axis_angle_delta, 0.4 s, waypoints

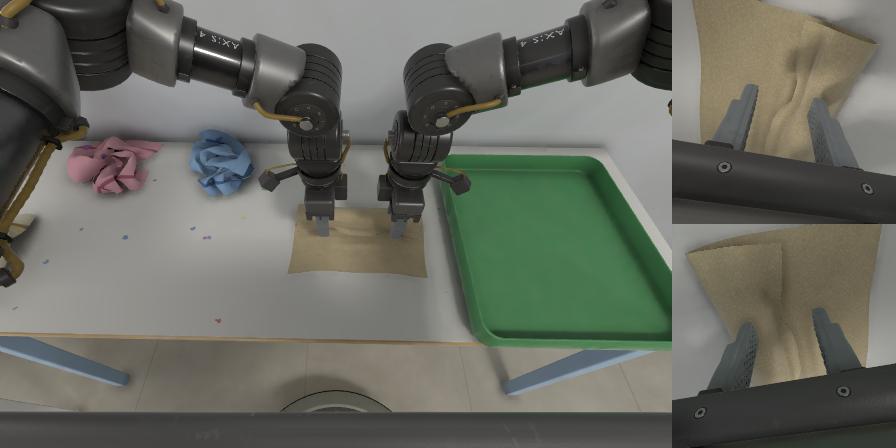R 492 -114 54, 0 3 -100, -100 2 0, 49. L 495 24 54, 0 -2 -100, 100 -2 0, 45. Base. Head 0 55. Camera 122 0 569, 57 0 -82, 0 -100 0

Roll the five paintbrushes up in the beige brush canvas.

right position: -5.8 -0.8 -0.9; rotation: -1.00 0.09 -0.03 1.4; gripper: 4.3
left position: -5.7 1.1 -1.0; rotation: 0.98 -0.08 -0.15 1.4; gripper: 3.9
base: 0.0 0.0 0.0
